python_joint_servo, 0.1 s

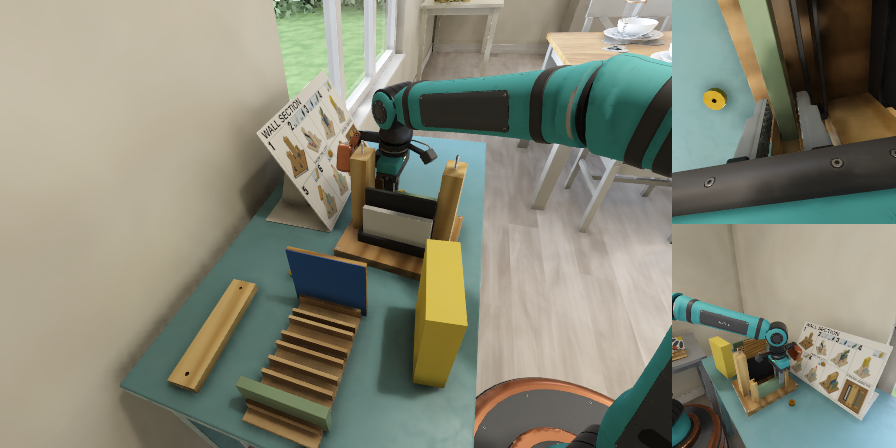R joints 35 4 103 0 72 -35, 579 -356 78, 0 1 -100, 0 100 1, 26. Camera 396 282 581, 36 -65 -67, -90 -42 -7
arm.servo_j([0.604, 0.077, 1.804, 0.005, 1.263, -0.609])
arm.gripper.move(0.026)

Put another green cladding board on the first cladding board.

arm.servo_j([0.603, 0.064, 1.751, 0.005, 1.330, -0.608])
